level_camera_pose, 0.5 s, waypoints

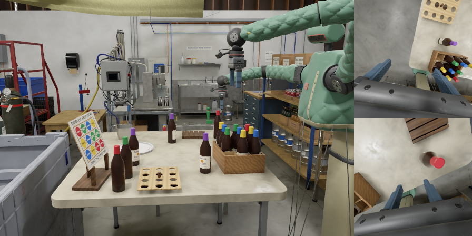R 356 383 2293, 0 100 -1, 19 1 98, 55. L 268 120 1350, 0 100 0, -4 0 100, 110. Base. Camera 667, 0 20 98, 100 1 0
R589596823500600499519501598055 L567530587500600500496500600110 B500500500

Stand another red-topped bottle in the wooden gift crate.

R585598845500600500526500597055
